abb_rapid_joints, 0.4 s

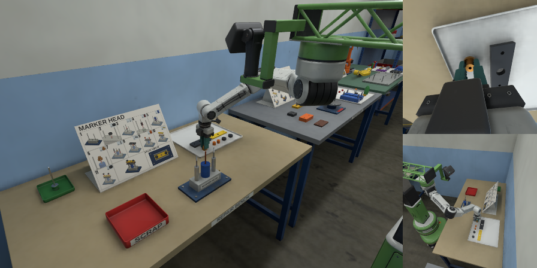R joints 32 85 -120 100 79 -61 -25, 847 72 827, 0 0 -100, 99 12 0, 19. Torso joints 461. Base. Camera -75 765 1484, 72 -52 -45, -59 -81 0
MoveAbsJ [31.9,85.5,-119.9,99.6,79.3,-61.5,-25.1], vmax, fine, tool0;
g_MoveTo 19.1;
Set_torso [461.5];
Set_base [0.0,0.0,0.0];

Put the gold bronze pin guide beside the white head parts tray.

MoveAbsJ [31.9,85.4,-119.9,99.5,79.5,-61.5,-25.1], vmax, fine, tool0;
g_MoveTo 54.1;
Set_base [-0.1,0.0,0.0];
